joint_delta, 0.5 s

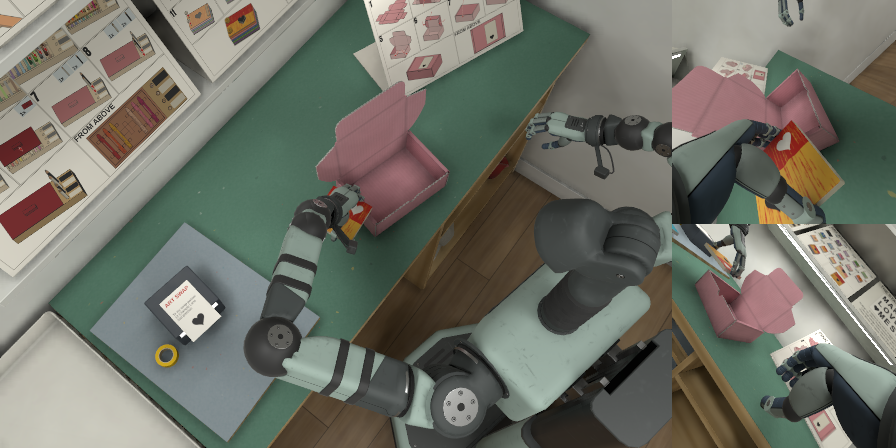R joints 99 126 82 136 33 -11 -101, 351 -367 924, 39 18 -90, 82 38 43, 32, tips 13 17 104, 17 61 105, 4 62 105, -10 62 102. L joints 116 39 62 105 34 -17 -85, 491 76 912, 0 -2 -100, -34 94 -2, 81, tips 12 17 100, 18 -94 102, 4 -92 104, -11 -93 100. Torso joints 663. Base. Camera 57 402 2119, 33 -23 -92, -64 -77 -4

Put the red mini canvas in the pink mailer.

R500501503501502498502500t500500500i500500500m500500500r500500500 L451279530327464393439500t500496501i500507503m500504501r500501500 T499 B500500500
